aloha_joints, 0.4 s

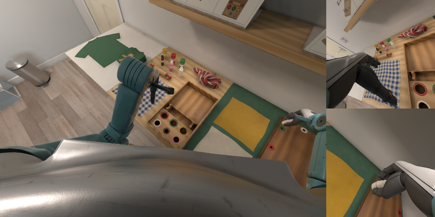R joints -6 34 32 99 19 -68 20, 364 -610 105, -1 -8 -100, 75 -66 4, 17, tips 16 30 125, 24 62 126, 7 63 125. L joints 23 -4 -33 131 -16 -115 24, 403 73 238, 0 0 -100, -100 0 0, 96, tips 15 12 123, 21 -106 124, 4 -106 125. Torso joints 354. Base. Camera 115 6 630, 45 4 -89, 10 -100 0
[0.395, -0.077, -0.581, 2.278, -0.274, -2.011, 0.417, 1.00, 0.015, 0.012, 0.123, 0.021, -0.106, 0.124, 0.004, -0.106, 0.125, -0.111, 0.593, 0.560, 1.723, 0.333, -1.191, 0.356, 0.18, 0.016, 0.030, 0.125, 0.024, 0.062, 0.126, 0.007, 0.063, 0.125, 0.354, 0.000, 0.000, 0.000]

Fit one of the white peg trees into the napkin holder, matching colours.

[0.395, -0.077, -0.581, 2.277, -0.274, -2.011, 0.417, 1.00, 0.015, 0.012, 0.123, 0.021, -0.106, 0.124, 0.004, -0.106, 0.125, 0.073, 0.691, 0.580, 1.315, 0.261, -1.074, 0.394, 0.02, 0.017, 0.038, 0.123, 0.023, 0.056, 0.124, 0.006, 0.062, 0.124, 0.354, 0.000, 0.000, 0.000]
